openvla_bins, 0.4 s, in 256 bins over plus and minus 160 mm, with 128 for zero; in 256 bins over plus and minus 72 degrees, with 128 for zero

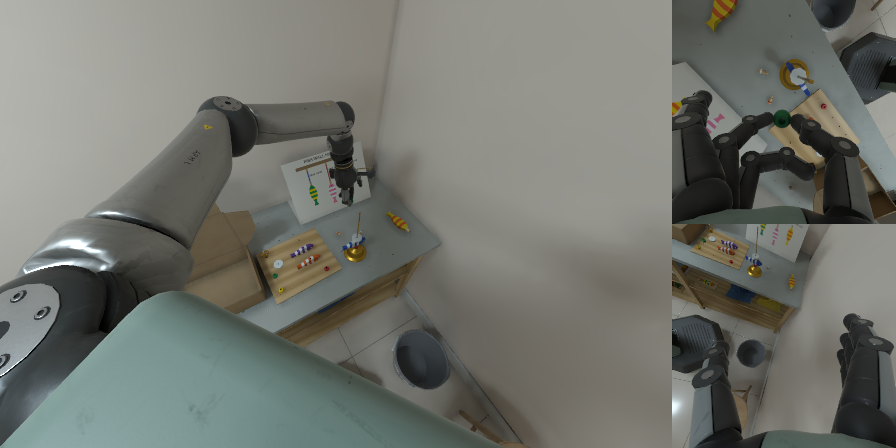R 569 151 312, -34 -13 93, 66 -74 14, 126, tips 0 -75 145, 23 74 147, 0 74 147, -23 74 147. L 51 -89 817, 17 63 76, -25 77 -59, 18, tips 0 16 144, 23 -84 142, 0 -19 146, -23 22 98. Base. Head 23 52. Camera 888, 0 -62 -78

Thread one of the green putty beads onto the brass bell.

128 128 128 128 128 128 255 128 128 128 128 128 128 128 128 128 128 128 128 138 124 125 128 130 130 29 128 128 128 128 128 128 128 128 128 128 128 128 128 128 128 128 128
